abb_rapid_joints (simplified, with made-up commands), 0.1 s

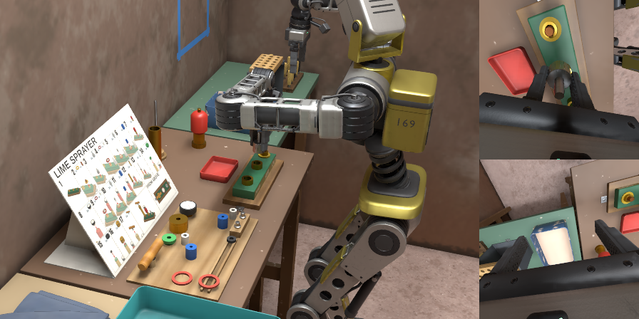R joints -9 103 27 124 -69 97 -141, 312 -346 280, 0 0 -100, 0 100 0, 110. L joints 84 5 -94 98 84 -87 153, 351 -57 116, -1 0 -100, -87 50 1, 35. Torso joints 400. Base. Camera -106 1689 1021, 25 -85 -47, -95 -30 4
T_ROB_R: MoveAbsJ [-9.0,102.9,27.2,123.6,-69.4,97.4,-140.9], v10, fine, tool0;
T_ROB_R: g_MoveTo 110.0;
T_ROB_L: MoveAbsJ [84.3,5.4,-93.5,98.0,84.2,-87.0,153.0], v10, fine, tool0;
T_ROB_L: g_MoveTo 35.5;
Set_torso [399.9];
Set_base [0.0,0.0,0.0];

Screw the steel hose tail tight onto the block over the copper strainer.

T_ROB_L: MoveAbsJ [84.1,-2.8,-92.5,90.1,84.2,-87.7,153.2], v400, fine, tool0;
T_ROB_L: g_MoveTo 24.3;
